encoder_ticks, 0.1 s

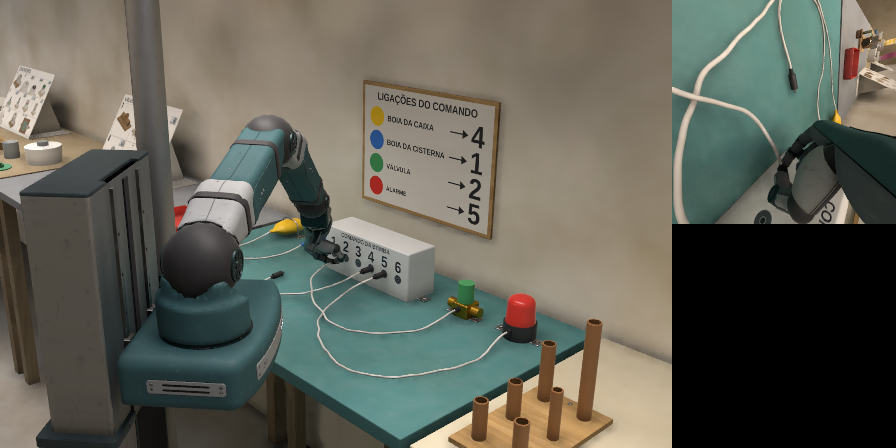R joints -83 66 64 10 -74, 182 741 45, 62 31 -72, -70 64 -33, 3, tips 18 33 106, 18 58 108, 7 45 63. Torso joints 653. Base. Camera 362 -1033 757, -10 94 -32, 99 10 0
1105,2797,2779,2167,1201,3,18,33,106,18,58,108,7,45,63,653,0,0,2048

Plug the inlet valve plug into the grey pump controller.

1107,2804,2767,2173,1200,0,17,35,104,19,52,105,7,45,63,653,0,0,2048
